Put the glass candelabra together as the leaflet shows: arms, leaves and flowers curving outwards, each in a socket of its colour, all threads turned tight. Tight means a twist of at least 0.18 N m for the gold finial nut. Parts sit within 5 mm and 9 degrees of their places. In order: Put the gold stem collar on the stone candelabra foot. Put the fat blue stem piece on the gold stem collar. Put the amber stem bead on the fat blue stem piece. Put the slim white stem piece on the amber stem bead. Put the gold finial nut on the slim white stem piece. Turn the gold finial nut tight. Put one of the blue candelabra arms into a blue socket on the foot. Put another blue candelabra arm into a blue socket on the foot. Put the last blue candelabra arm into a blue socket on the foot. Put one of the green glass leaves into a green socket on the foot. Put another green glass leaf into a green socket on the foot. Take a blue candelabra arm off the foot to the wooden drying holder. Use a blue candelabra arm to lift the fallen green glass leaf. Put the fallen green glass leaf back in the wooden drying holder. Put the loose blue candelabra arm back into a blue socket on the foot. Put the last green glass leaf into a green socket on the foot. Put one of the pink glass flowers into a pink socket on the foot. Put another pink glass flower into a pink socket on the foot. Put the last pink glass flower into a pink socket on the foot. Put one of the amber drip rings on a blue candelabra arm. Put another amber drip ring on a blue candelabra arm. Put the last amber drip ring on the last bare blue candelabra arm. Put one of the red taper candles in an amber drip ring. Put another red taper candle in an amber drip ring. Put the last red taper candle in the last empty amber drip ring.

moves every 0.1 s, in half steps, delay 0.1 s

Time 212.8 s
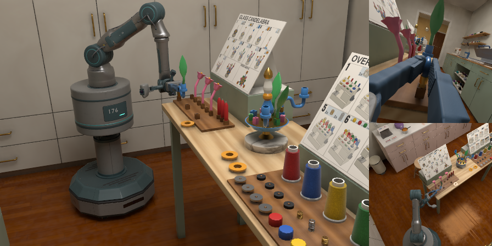C521 R487623683528480406404502471011e456541749

hold
hold
R498498501500500500511
hold
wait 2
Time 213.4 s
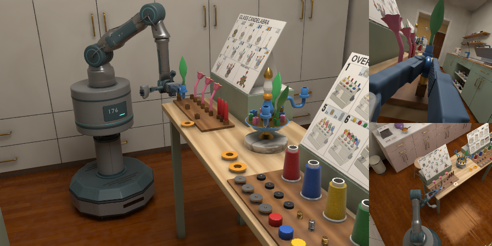C521 R487624683528481406404503471021e457542749

hold
hold
R494496502
R491496505
R488494516
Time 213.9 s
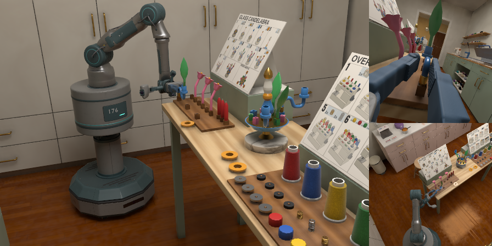C521 R486624683528481406404502471023e457542749

R487492533
R486490539
R487490535
R490492522
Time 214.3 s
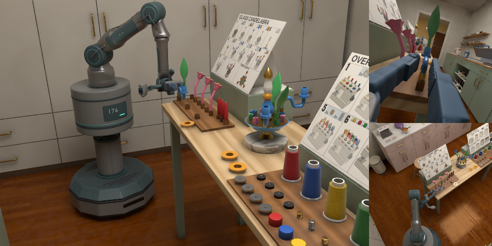C521 R484622690528481406404502471023e457541754

hold
hold
hold
hold
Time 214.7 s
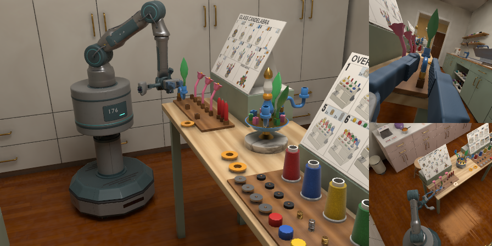C521 R483622691528481406404502471023e457540755

R496490499507508502500
R493480498518518505500
R495462491531530508500
R498454484543538506500
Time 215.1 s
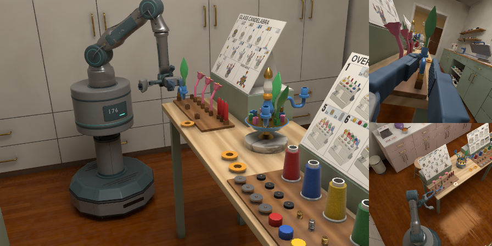C521 R483619690517492402402502483023e452531760

R504446478553544504500
R512444476556546500500
R518440474555546495500
R520440476555546490500
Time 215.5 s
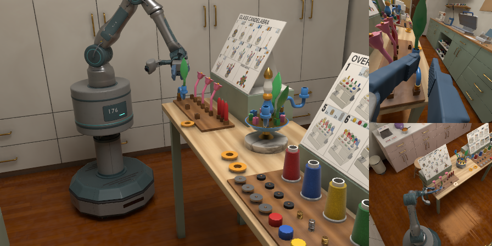C521 R485608686486529405401502515023e436516763

R521440477554546486500
R522438481553546481504
R522438483550546477500
R522438483549546474500
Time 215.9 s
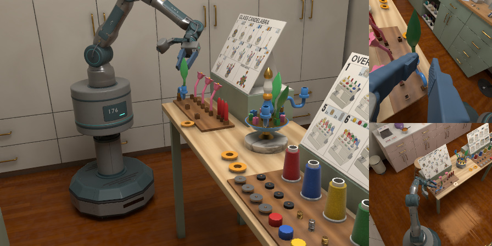C521 R490595681465563431412502547027e433514757

R522442483545546468500
R522444483542546465500
R520448482538546464500
R517456479533544463500
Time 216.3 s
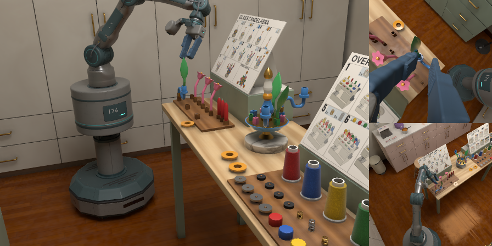C521 R495584678465587466432501573027e435520746

R509466473529544463500
R502472470525542464500
R494480464521540463500
R491488461517538464500
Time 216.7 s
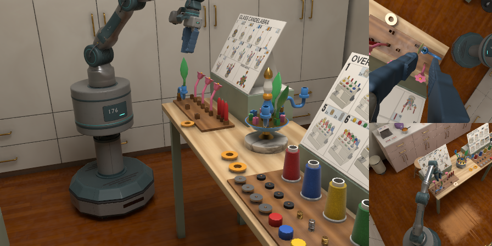C521 R497579672483598491456501590027e433524735

R486492465513530471500
R488496474509520481500
R492500488503510489500
R497500497501504496500
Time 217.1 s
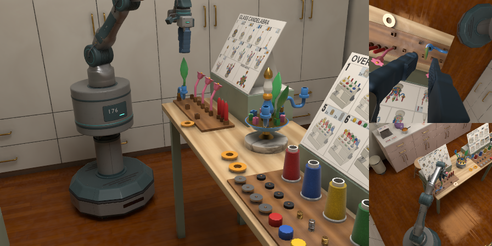C521 R495578666497600499472500596027e427523731

hold
R498498501
hold
hold
hold
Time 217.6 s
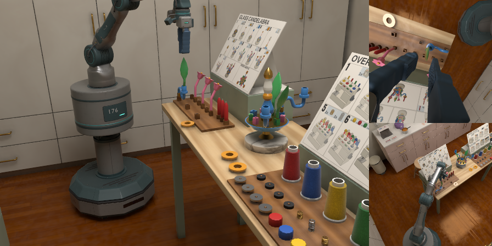C521 R495578666498600499472500596027e427523731

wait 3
R498510501
R498522501499500498494
R496534501
R496538501
R496544499
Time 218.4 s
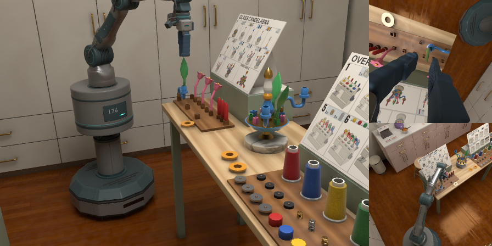C521 R495583666498600499472500596021e427522731

R498546499
R498540499
R499530498
R499520498
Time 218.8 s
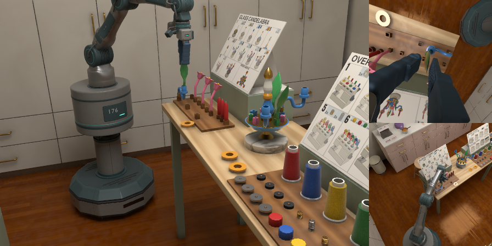C521 R495593665498600499472500596021e427522731

R498516499
R498510499
R498502499500498500480
hold
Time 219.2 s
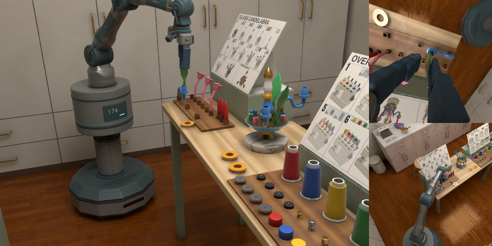C521 R495596665498600499472500596021e427523730

hold
hold
hold
hold
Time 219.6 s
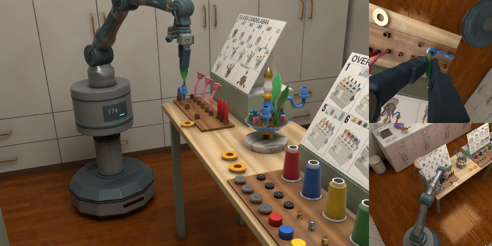C521 R495596665498600499471500596007e427523730

hold
R497498503498500499500
R496496507493500498500
R496496509491500496500
R496496509491500496500
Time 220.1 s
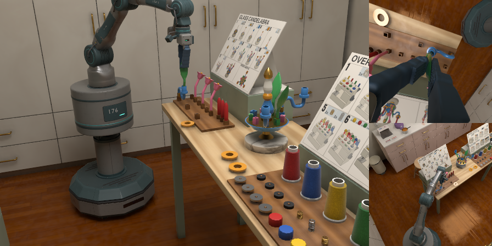C521 R495596665499600497471503596007e426520733

R494496508491500496500
R494494508491500496500
R495494510488500495500
R496492509488500495500
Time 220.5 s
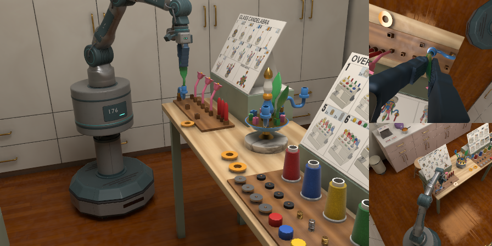C521 R494595667502599490471510595007e423516737

R495492510488500495500
R495492510488500495500
R495488512486500496500
R495482512484500496500
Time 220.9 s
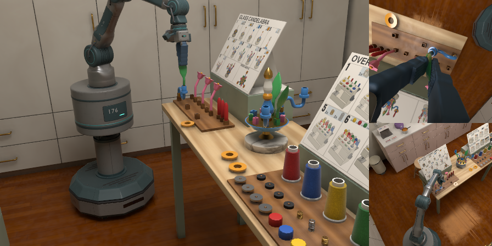C521 R493595668505598481472519594007e419512742

R495468510486500496500
R496460507488500495500
R498454501493496496500
R502460493496488499500
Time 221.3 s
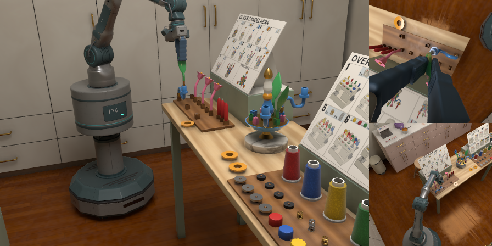C521 R493588670508596472472529592007e415508747

R509478481498478501500
R515498473498468499500
R515512466499462498500
R515514466499458498500
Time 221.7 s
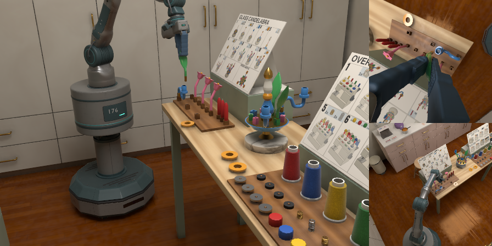C521 R495586666513595472457531585007e416509744

R515516466498458499500
R515518466498458499500
R516518468498458499500
R515520466499458498500
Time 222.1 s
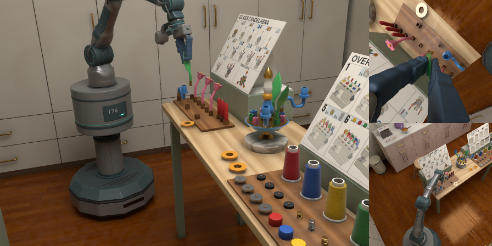C521 R499590659521595477434531568007e418513738

R514520469499458498500
R514520469499458498500
R515520473499458498500
R516520475499460498500
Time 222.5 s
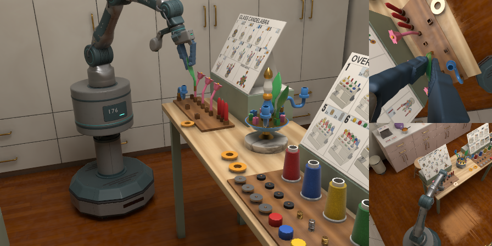C521 R502594652527595484417532545007e421519731

R516520477499460498500
R517518479499458498500
R517518479499458498500
R515518479499458498500
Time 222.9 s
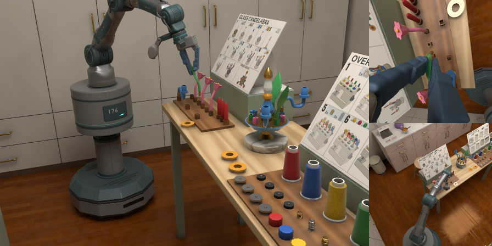C521 R506599647531595493407532519007e424526723

R517518480499458498500
R517516480501458498500
R517516480501460498500
R515516481501462498500
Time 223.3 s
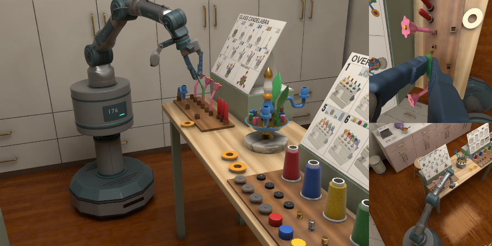C521 R509602643533594501406533494007e428535716

R513512488499468498500
R508508491499478498500
R503502497499490498500
hold
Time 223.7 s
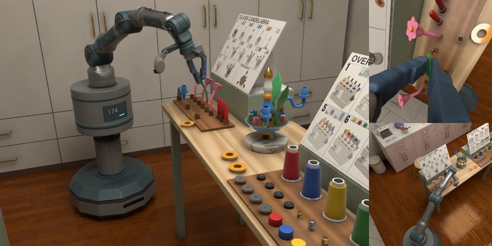C521 R512605640533594509410534472007e432549708

hold
R497496503500500500500
hold
R497500503
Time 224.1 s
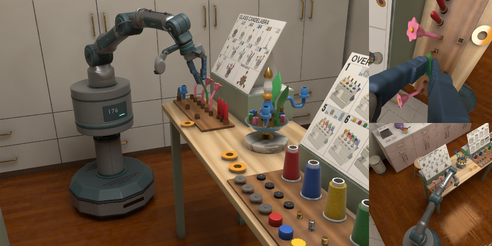C521 R512605640533594509410534472007e432549708

R496504501499498502500
R496508501497498505500
R496510501
R497506503
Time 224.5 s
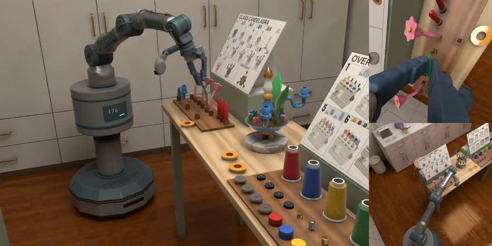C521 R512607640530595509410532471007e433550708

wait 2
R499498502
hold
R499498502500498500500
R499498504
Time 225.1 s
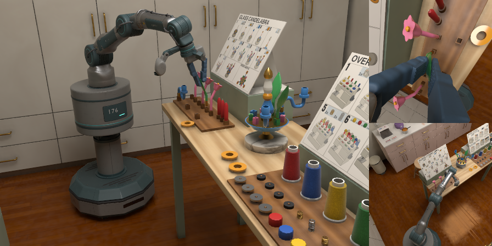C521 R512608639530595509410532471007e433550708

hold
hold
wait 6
R496498501
R496500501
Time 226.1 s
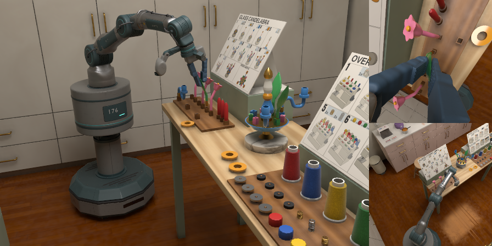C521 R512608640530595509410532470007e433551708

R496504501498502499500
R497510503
R497514503
R499522502
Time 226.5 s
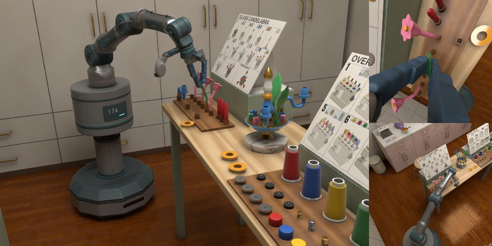C521 R512610640531595508410532471007e432549709

R499524502
R499518502
R497508503500500500500
hold
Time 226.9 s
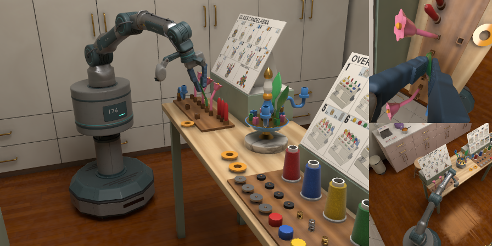C521 R512614640531595508410532471007e432549709

hold
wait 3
R498496501
hold
hold
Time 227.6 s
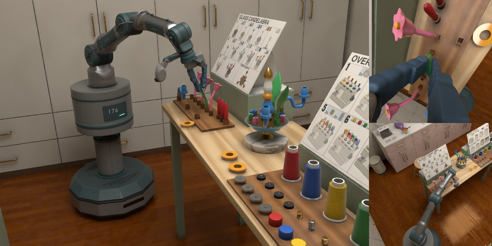C521 R512614640531595508410532471007e433549709

R497496503
hold
hold
R499498502500500500517
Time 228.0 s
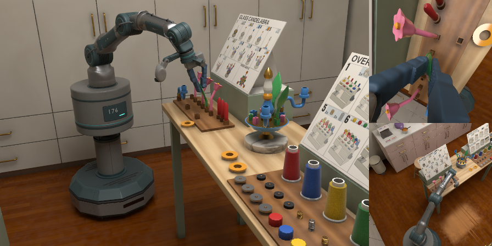C521 R512614640531595508410532471007e432549709

hold
hold
hold
R496496501
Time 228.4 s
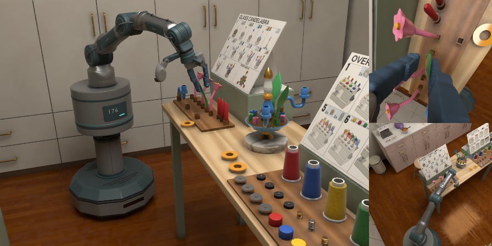C521 R512614640531595508410532471024e433549709

R490496501
R483494499
R480480495
R477464494
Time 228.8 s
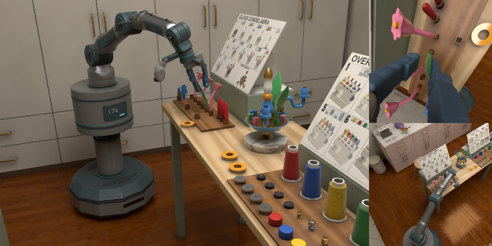C521 R510614639531595508410532471024e431547709

R476446495
R471438500
R469450521498500507500
R468470549496500514505
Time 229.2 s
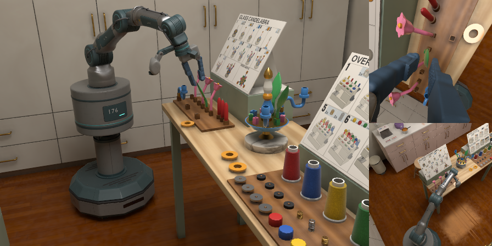C521 R505604638531595508410532471024e428542710

R464496585495500520500
R456516608493500525500
R447528621493500527500
R447530619493500525500
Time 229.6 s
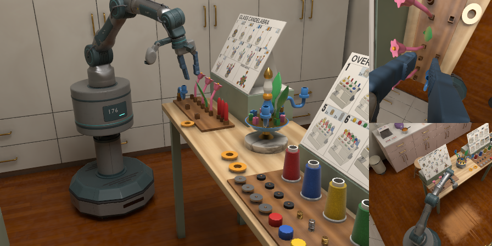C521 R499603652519598505407520470029e425528721

R450528608494500523500
R458526593495500520500
R470520569498500515500
R480514545
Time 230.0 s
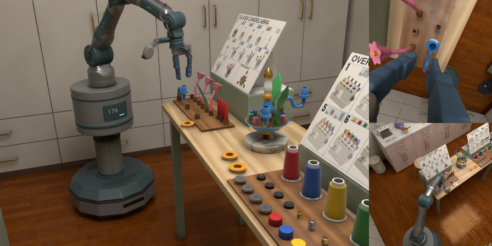C521 R489610676503600500405502470029e421514738

R488504522501500504500
hold
hold
hold
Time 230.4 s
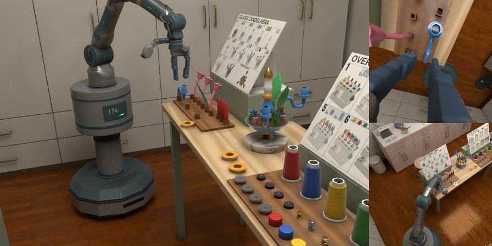C521 R487612680500600500405500470029e420513740

R498498501
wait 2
R500498500
hold
R498498501
hold
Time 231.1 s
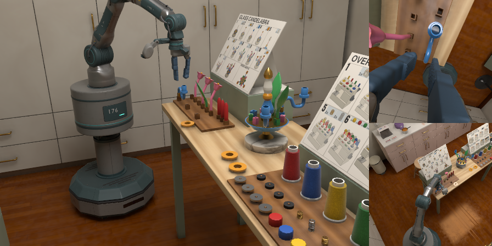C521 R487612680500600500405500470029e421514740

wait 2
R498488501e503494497
R498472501e503478497
R498454501e503462497
R498444501e501456498
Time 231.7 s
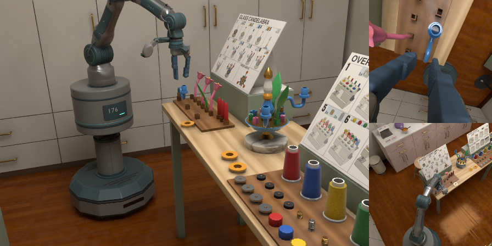C521 R487608680500600500405500470029e420509740

R498444501e501456498
R498448501e503458497
R498452501e503458497
R498462501e507460494
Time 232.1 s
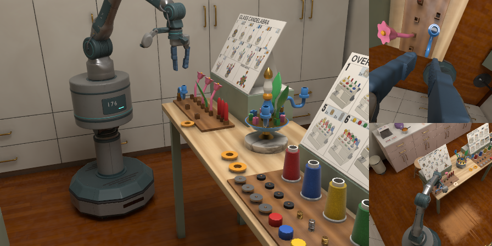C521 R487598680500600500405500470029e420500740

R498478501e507474494
hold
hold
hold
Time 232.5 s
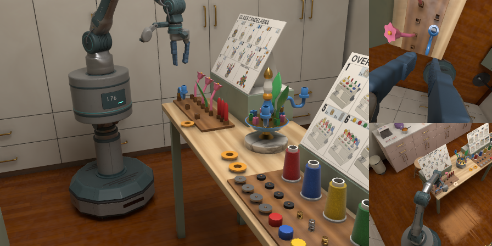C521 R487594680500600500405500470029e421496739

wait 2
R499496502
hold
R497498503
R497498503 B501499500
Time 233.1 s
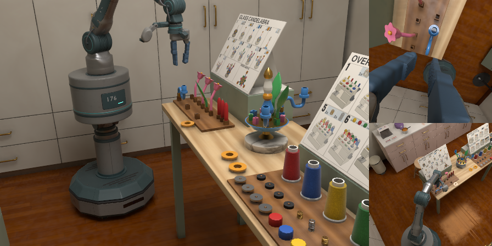C521 R487594680500600500405500470029e421496740

hold
B501499501
R497498503 B501499501
R495496506 B502498501
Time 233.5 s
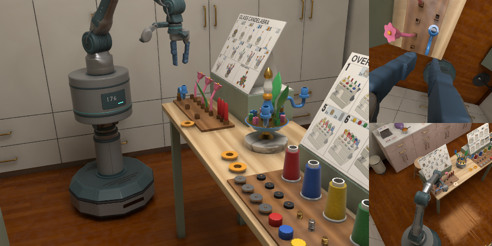C521 R487594680500600500405500470029e420496739

R495496506 B502498501
R497498505 B502498501
R498498507 B502498501
B503497501
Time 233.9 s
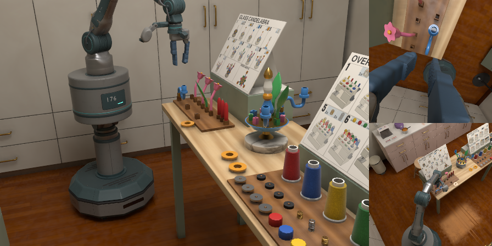C521 R487594680500600500405500470029e420495739

R495496506500502500500 B503497502
R496498507 B504497502
R496498509 B504497502
R496498509 B504497502
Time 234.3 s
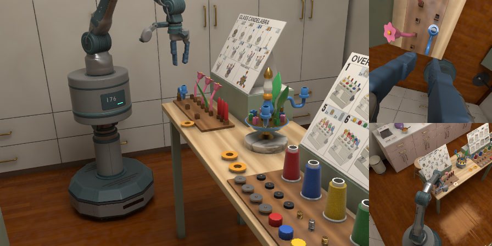C521 R487594680500600500405500470029e420495738

R496496507 B504497502
R495496510 B504496502
R496496509500502500500 B504496502
R495498510 B504496502
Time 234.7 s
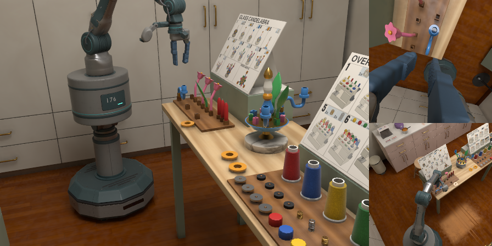C521 R487594680500600500405500470029e419494737

R496496509 B505496502
R495498510 B505495503
R495498510 B506495503
R495498512500502500500 B506495503
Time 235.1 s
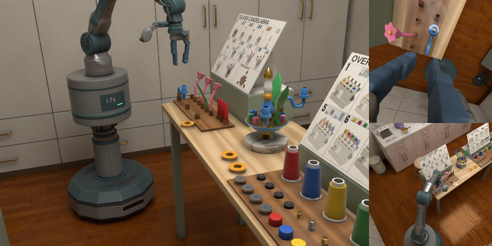C521 R487594680500600500405500470029e419493736

R495496512 B506495503
R495498512 B506494503
R494496514 B506494503
R494498514500502500500 B507494503
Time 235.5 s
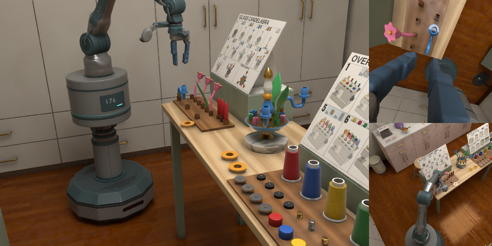C521 R487594680500600500405500470029e418492735

R493496512 B507494504
R495498512 B507494504
R494498514 B507494504
R494498516500502500500 B507494503
